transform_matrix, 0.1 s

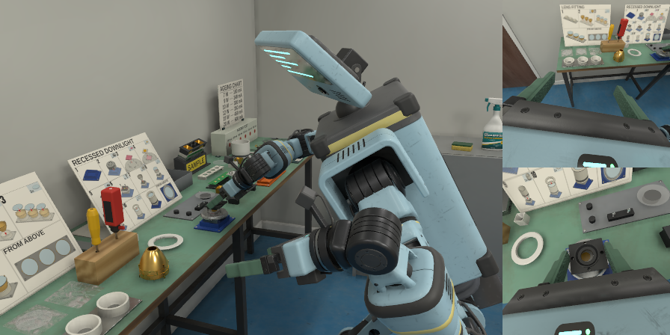R 558 -241 82, 74 -15 -66, -20 -98 0, 64. L 269 510 282, 88 -30 -38, -39 -90 -20, 110. Base. Camera 132 1167 647, 20 -94 -29, -98 -20 -3
right matrix: 0.642 -0.198 0.741 0.558 -0.132 -0.980 -0.147 -0.241 0.755 -0.003 -0.655 0.082; gripper: 0.064
left matrix: 0.280 -0.394 0.875 0.269 -0.321 -0.898 -0.301 0.510 0.905 -0.196 -0.378 0.282; gripper: 0.110
base: 0.000 0.000 0.000

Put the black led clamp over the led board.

right matrix: 0.635 -0.206 0.745 0.564 -0.141 -0.978 -0.151 -0.236 0.760 -0.009 -0.650 0.073; gripper: 0.062
left matrix: 0.280 -0.394 0.875 0.269 -0.321 -0.898 -0.302 0.510 0.905 -0.196 -0.378 0.281
